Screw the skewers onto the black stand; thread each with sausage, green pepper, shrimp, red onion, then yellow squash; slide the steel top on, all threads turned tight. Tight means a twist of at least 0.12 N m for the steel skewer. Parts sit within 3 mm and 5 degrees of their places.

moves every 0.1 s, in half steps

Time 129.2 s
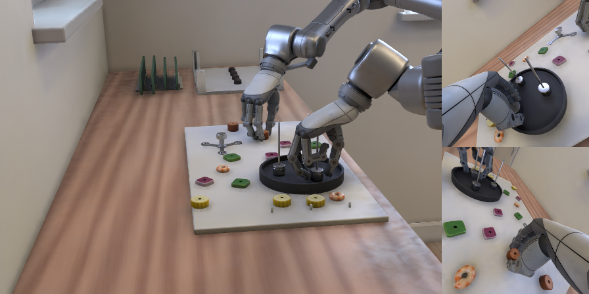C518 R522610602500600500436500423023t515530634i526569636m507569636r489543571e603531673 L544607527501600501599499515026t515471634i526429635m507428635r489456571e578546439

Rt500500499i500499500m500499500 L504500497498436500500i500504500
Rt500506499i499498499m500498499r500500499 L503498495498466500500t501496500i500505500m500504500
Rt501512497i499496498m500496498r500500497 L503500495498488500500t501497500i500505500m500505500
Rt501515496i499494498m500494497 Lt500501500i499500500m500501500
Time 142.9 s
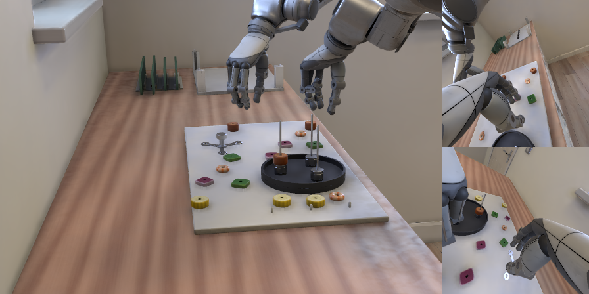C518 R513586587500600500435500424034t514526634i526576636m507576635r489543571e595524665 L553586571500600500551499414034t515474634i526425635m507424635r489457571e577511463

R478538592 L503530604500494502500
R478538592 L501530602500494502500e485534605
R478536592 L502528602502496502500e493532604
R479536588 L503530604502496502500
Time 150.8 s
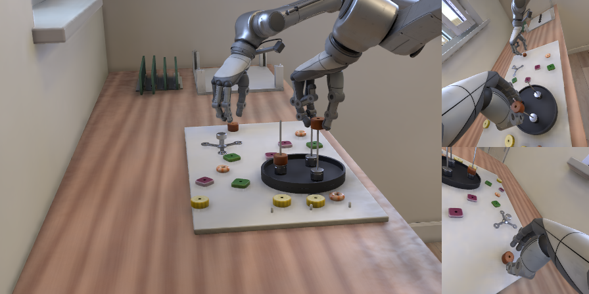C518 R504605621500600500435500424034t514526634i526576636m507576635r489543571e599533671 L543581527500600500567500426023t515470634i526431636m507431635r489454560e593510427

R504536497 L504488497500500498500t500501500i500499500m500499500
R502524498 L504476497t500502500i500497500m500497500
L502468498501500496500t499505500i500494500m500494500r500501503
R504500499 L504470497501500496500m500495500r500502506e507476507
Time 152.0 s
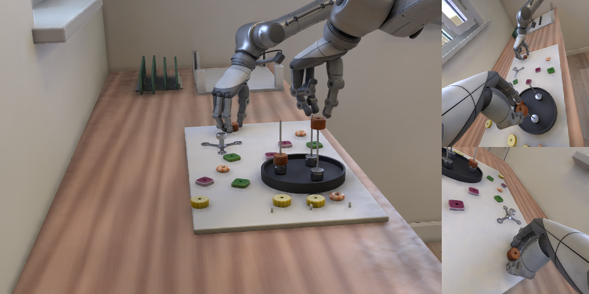C518 R504610621500600500435500424034t514526634i525576635m507576635r489543571e598536670 L544575526503600500567498426017t516467634i526434636m507433636r489457571e595505428

Lt500497500i500505500m500505500
Lt500497500m500503500
Lt500497499i500503499m500503499
Ri501500500 L502500500t500495499m499503499r500500497
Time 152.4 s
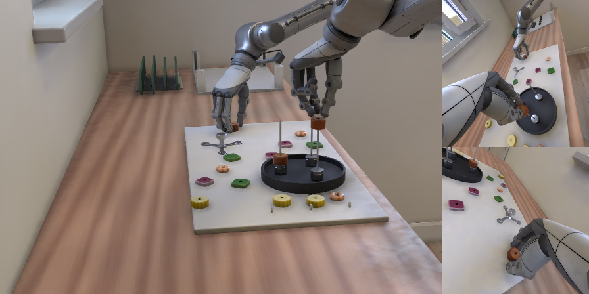C518 R504610621500600500435500424034t514526634i525576635m507576635r489543571e598536670 L544575526503600500567498426006t517461634i526439636m507438635r489457571e595505428

L502512500t500499500i500500499m500501500r500500501
L504526497i500499500r500500501
L504538497
L504548497
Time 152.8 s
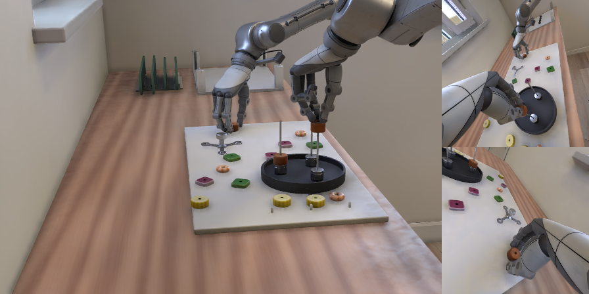C518 R504610621500600500435500424034t514526634i526576635m507576635r489543571e598536670 L544579527503600500567499426003t517459634i525440634m507440635r489457572e594508427

L502556498i500499501
L502556498i500498501m500498501
L504556497
Ri499500500 L503554495t500502500i500497501
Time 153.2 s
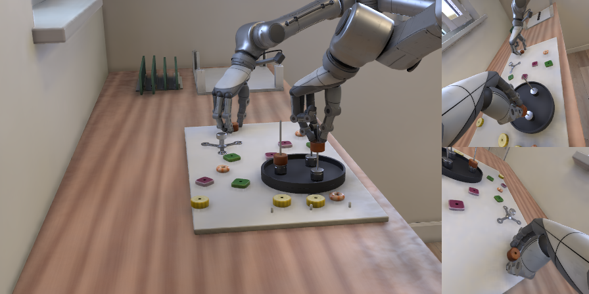C518 R504610621500600500435500424034t514526634i526576635m507576635r489543571e598536670 L544589527503600500567498426002t517459634i525440635m507440635r489457572e590515427

L501550496t500502501m500497502e486532503
L502542498
L504526497t499503501i501497501
L504514497i501498501
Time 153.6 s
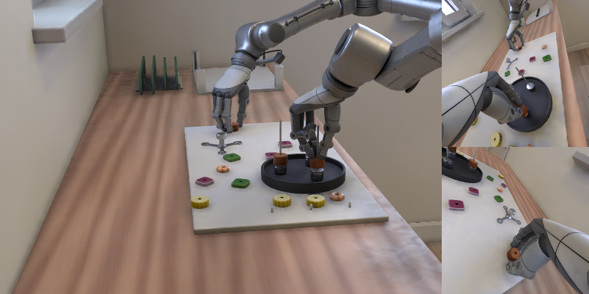C518 R504611621500600500435500424034t514526634i525575635m507576635r489543571e598536670 L544597527503600500567498426004t517460634i525439635m507439636r489457572e589520427

hold
Ri501501500
hold
L502508498
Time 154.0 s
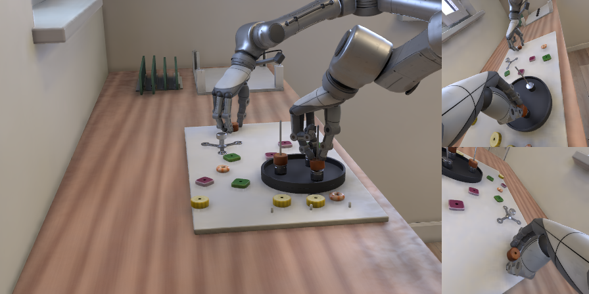C518 R504610621500600500435500424034t514526634i526576635m507576635r489543571e598536670 L544597527503600500567498426005t517460634i526438636m507439636r489457572e588520427

L502514498
L504514497
hold
Lm500498501
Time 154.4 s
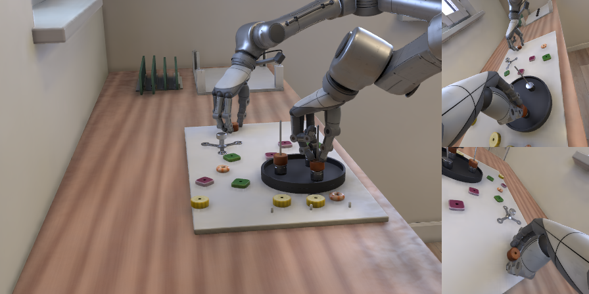C518 R504610621500600500435500424034t514526634i526576635m507576635r489543571e598536670 L544598527502600501567499426005t517460634i526439636m507439635r489457572e588521427

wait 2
Ri499499500
hold
R502498498 Lm500497501
hold
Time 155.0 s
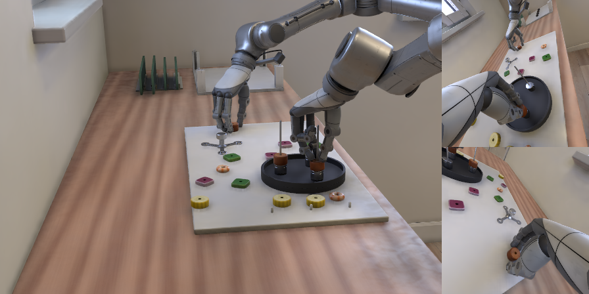C518 R504610621500600500435500424034t514526634i525575635m507576635r489543571e598536670 L544598527502600501567499426005t517460634i526439636m507439635r489457572e588521427

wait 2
Lm501498501
hold
Rt500501500i501499500m500498500 Lt499503501i500497500m501496502
Rt501504500i500496500m500495500 L501504496500500498500t499506501i500494500m500493502
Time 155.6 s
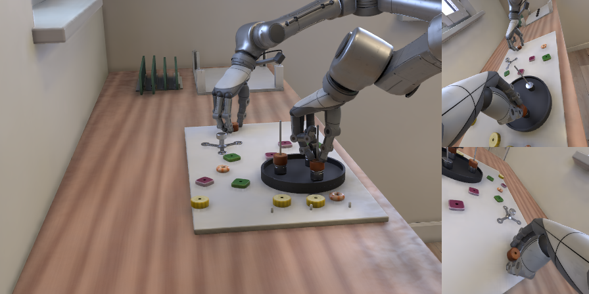C518 R504611621500600500435500424033t515526634i526575635m507575635r489543571e598536670 L544598527502600501567499426006t517461635i526438635m507439635r489457572e588521427

L501498496t499504501i500496500m500495502
Rt501504500i500495500m500495500 L501492496t499506500i500493500m500491501
Rt501504500i500495500m500495500 L502486498t499505499i500493500m500488501
Ri500495500m500495500 L504476499t499507499i500492500m500488500
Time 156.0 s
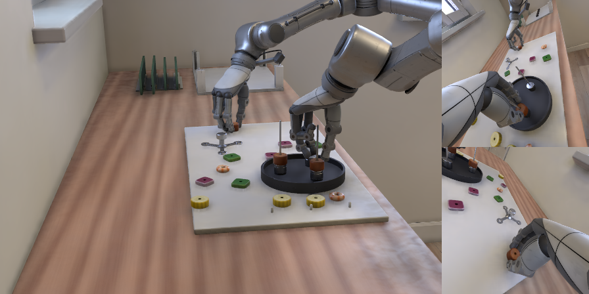C518 R504610621500600500435500424024t515530634i526569635m507570636r489543571e598536670 L544596527503600501567498426023t515468635i526430635m507428636r489457572e589520427

Rt500499500i500495500m499500500 L504464499t499509499i500492500m500492499
Rt500502499i500499499m500498499 L504444497t499508500i500493500m500495499
Rt501508498i500498499m500497498r500500499 L505426493m500498499
Rt501513497i499497499m500495498r500500497 L510416480
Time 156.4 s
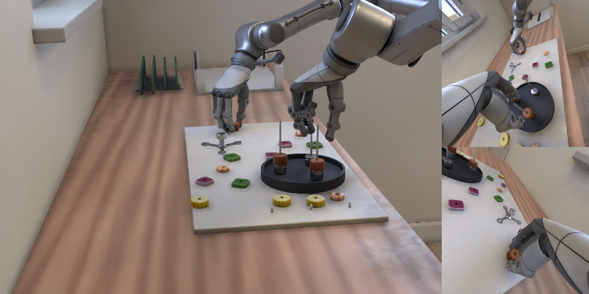C518 R504611621500600500435500424022t515530634i526568635m507569635r489543570e599536670 L544584526503600501567498426038t514476634i526422635m507421635r489457572e592512427

R502496498t501511498 L519414461498498502500e548440476
R504482497t501509498i499496499r500500497 L526424439498496502500e561450461
R505466493t500509498m500495498r500500497 L530438427498496502500e567468447
R512444477t500509498i499495498r500500497 L533466424500496502500e564488444
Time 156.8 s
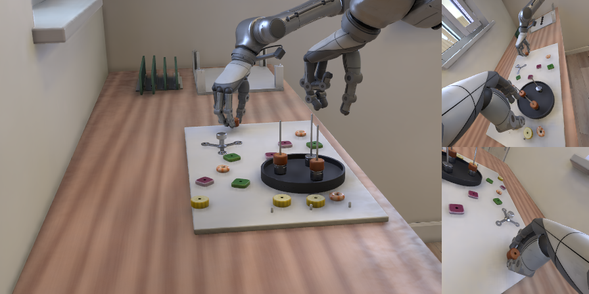C518 R505606620500600500435500424021t515531634i525568635m507569635r489543566e599534671 L549569513501600500569500428039t514477635i526422635m507421635r489457572e605502418

R522430459t500509498r500500497 L532488426500496502500
R533424440t500510498r500501497 L524502440
R538428429t501510497r500501497e503462493 L518506460498498500500
R543436420t501510497r500501497 L510506482
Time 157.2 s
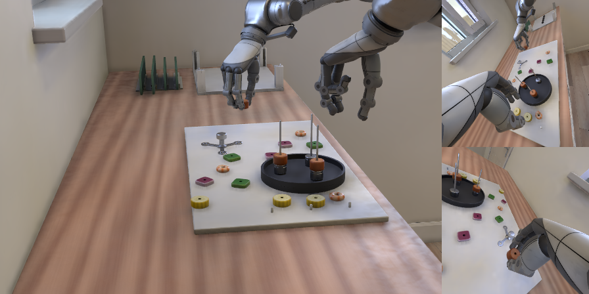C518 R511591607500600501435500424021t515531634i525568635m507568635r489544563e602527671 L554569503500600500570501429039t514477635i526422635m507421635r489457572e615503409

R544442417t500510497r500501498 L503502493
R545446413t500510498
R547450411t500510498m499495498r499502499
R551456408t500510498e481478479
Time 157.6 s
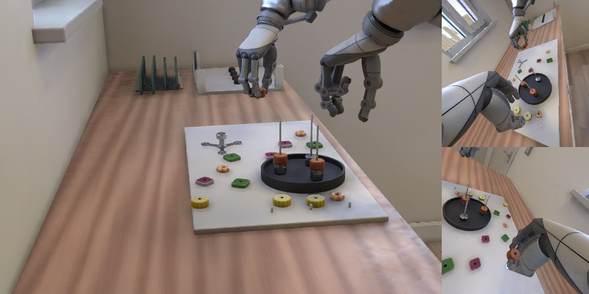C518 R521580589500600501435500424021t515531634i525568635m507568635r489546561e601522669 L553570502500600500570500429039t514477635i526422635m507421635r489457572e615503408

R552462406t500510497e479478476
R552468406t500510497e472482471 L504500499
R552476404t500510498e467486468
R551482402t500510498
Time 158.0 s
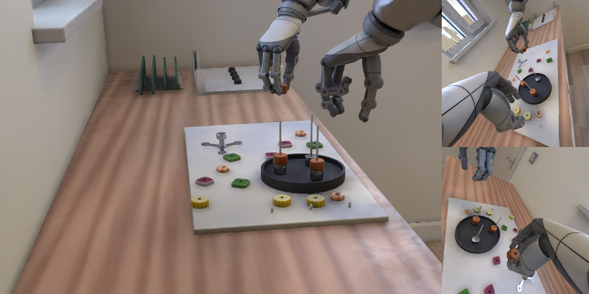C518 R531574569500600501435500424021t515531634i525568635m506568635r488547560e596517664 L554570502500600500570500429039t514477635i526422635m507421635r489457572e615503408

R552492404t500510498
R551502408t500510497 L502498500
R548510415t500510497
R537512433t500510497
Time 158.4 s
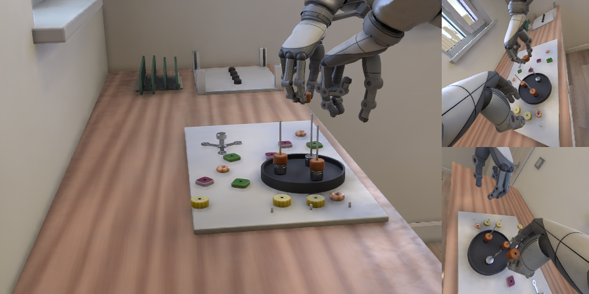C518 R541575550500600501435500424021t515531634i525568635m506568635r488547560e587517655 L554570502500600500570500429039t514477635i526422635m507421635r489457572e615503408

R524508456t500510498e476502472
R512504481t500510498
Rt499510498
R502498502t499510497i500495499
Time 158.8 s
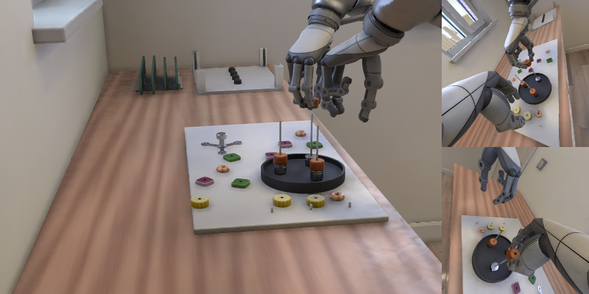C518 R543576546500600500435500424021t515531634i525568635m506568635r488547560e584517651 L554570502500600500570500429039t514477635i526422635m507421635r489457572e615503408

Rt499510497
Rt499510497
Rt499510498
Rt499510498 L502500502
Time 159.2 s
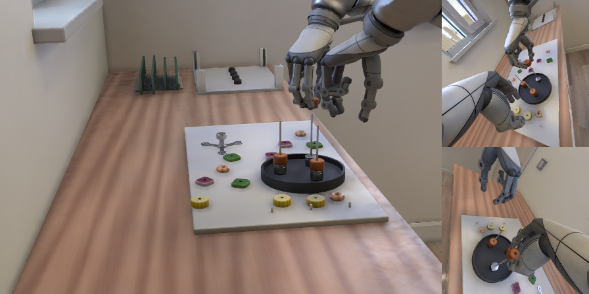C518 R543576546500600500435500424021t515531634i526568635m506568635r488547560e584517651 L553570502500600500570500429039t514477635i526422635m507421635r489457572e615503408

R502500502t499510498
Rt499510497
Rt499510497m500495499
Rt499510497
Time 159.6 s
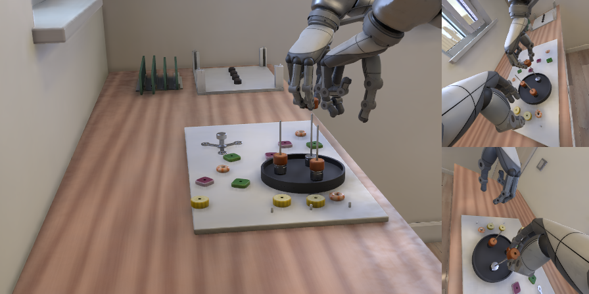C518 R543577546500600500435500424020t515531634i526568635m506568635r488547560e584517651 L553570502500600500570500429039t514477635i526422635m507421635r489457572e615503408

Rt499510498
R502502502t499515496i499493498m500492497
R502512502t500517495i498492498
R504518501t500518494i498491497m500490496
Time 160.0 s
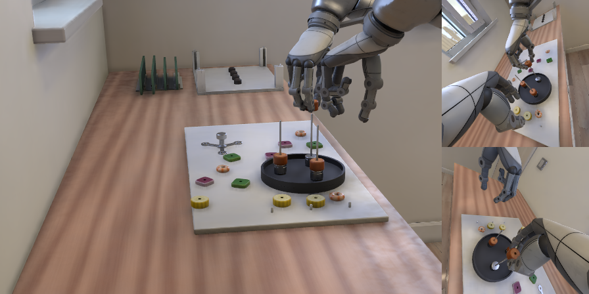C518 R543578546500600500435500424020t516532634i526568635m506568635r488547560e584518651 L554570502500600500570500429039t514477635i526422635m507421635r489457572e615503408

R504518499t500518494
R502516500t500518494i499490497
R502516500t500518495
R502512502t500518495
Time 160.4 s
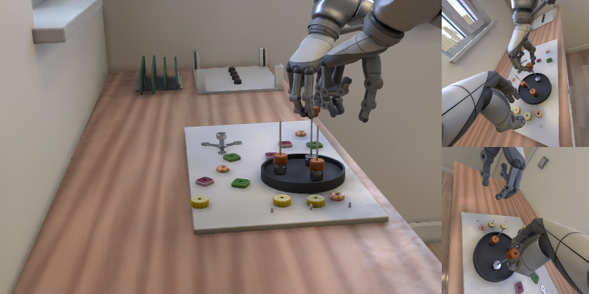C518 R543581546500600500435500424019t516532634i526567635m507567635r488547560e583520651 L554570502500600500570500429039t514477635i526422635m507421635r489457572e615503408

Rt500518495i498492498m500491497
Rt500518495
Rt500518495
Rt499518495
R502504500t500509498i500496499m500496499
R502500500t500501500i501500500m500499500
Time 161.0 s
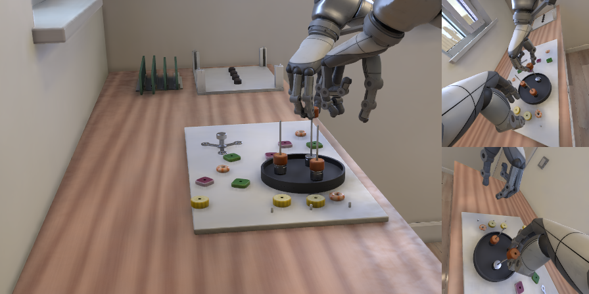C518 R543581546500600500435500424019t515532634i525567635m507567635r488547560e583521651 L554570502500600500570500429039t514477635i526422635m507421635r489457572e615503408

R502498502t500499500i500501500m500501500
hold
Ri499501500m500501500
Rt500499500i500501500m500501500
Rt499496500i500505500m500505500
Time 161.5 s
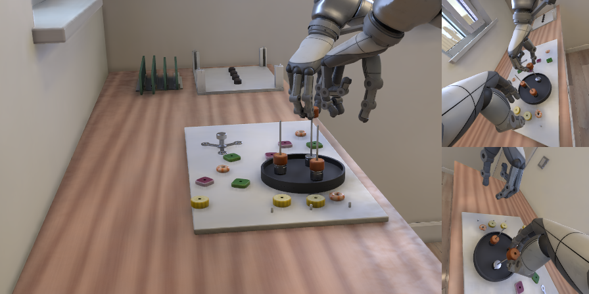C518 R543581546500600500435500424024t515529634i526570636m507570636r488547560e584520652 L554570502500600500570500429039t514477635i526422635m507421635r489457572e615503408

Rt499495500i500507500m500507500r500498505
Rr501497507
Rt500499500i500502500m500502500r501497507
R502492500500500498500t500501500r500499506
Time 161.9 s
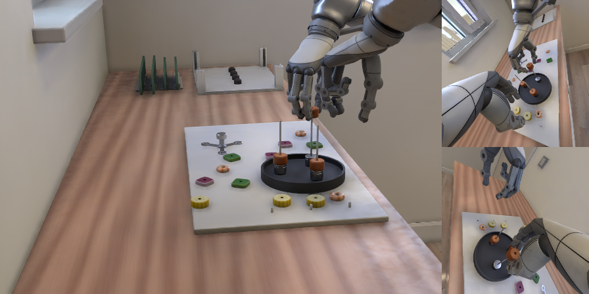C518 R543581547500600500435500424034t514525634i526576636m507576636r489543567e584521652 L553570502500600500570500429039t514477635i526422635m507421635r489457572e615503408

R502480500499500496500r500500504
R502472502499500496500
R502470502499500496500
R502476502r500500501
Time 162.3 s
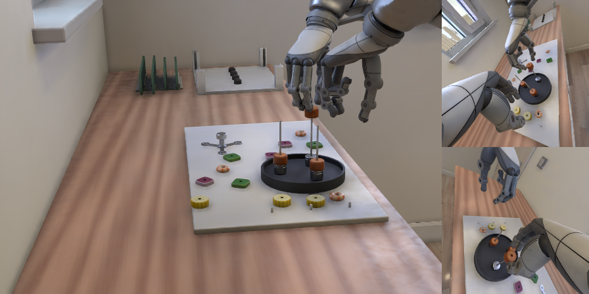C518 R543576547503600500435502424033t515526634i526575635m507575636r489544571e585518652 L554570502500600500570500429039t514477635i526422635m507421635r489457572e615503408

R502486500
hold
hold
Rt501503500i500496500m500496500
Rt501507500i500493500m500492500
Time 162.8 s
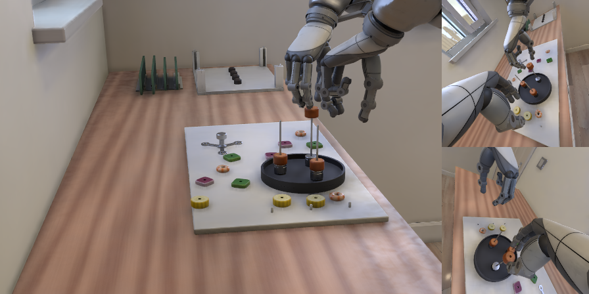C518 R543575547503600500435502424032t515527634i526575636m507575636r489544571e585517651 L553570502500600500570500429039t514477635i526422635m507421635r489457572e615503408

Rt502510500i500490500m500490500
Rt502511500i500489500m500489500
Rt501506500i500494500m500494500
Ri500495499m500496499
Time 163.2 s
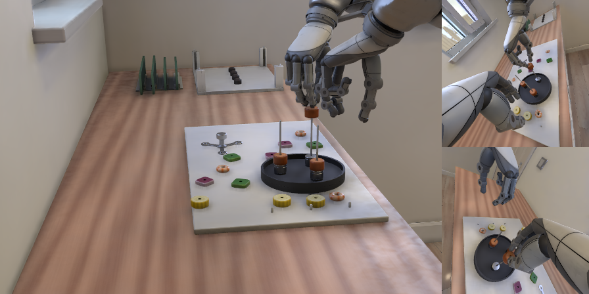C518 R543575547503600500435502424008t516538634i526563636m507563636r489544571e585517651 L554570502500600500570500429039t514477635i526422635m507421635r489457572e615503408

Rm500498499
Rt500503499i500497499m500497499r500500498
Rt500502500i500500501m500499500r500499500
Rt500502499i499500500r500500499
R502506502t500503500i499499500m500499500r500500498
R502520502t500499500i500499500m500501500r500500501
